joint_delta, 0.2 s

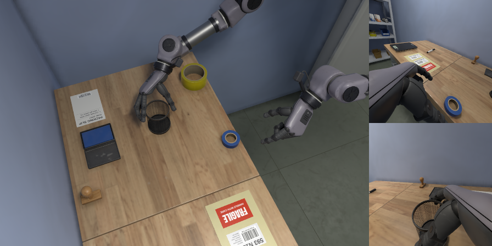R joints 24 -5 45 -122 37 152, 605 6 80, 1 68 -74, 100 6 7, 96, tips 15 -9 124, 26 103 125, 5 104 125, -16 104 122, -39 100 104. L joints -41 10 130 161 44 -85, 311 209 116, 57 -37 -74, -48 -87 7, 56, tips 15 2 125, 25 -94 126, 5 -44 74, -11 -40 66, -27 -37 59. Torso joints 644. Camera 719 578 925, -18 -50 -85, -94 35 -1

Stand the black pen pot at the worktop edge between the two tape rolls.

R500500500500500500486t500511501i499492500m500492500r501492500l501494503 Lt500500500i500501500m500500500r500500500l500500500
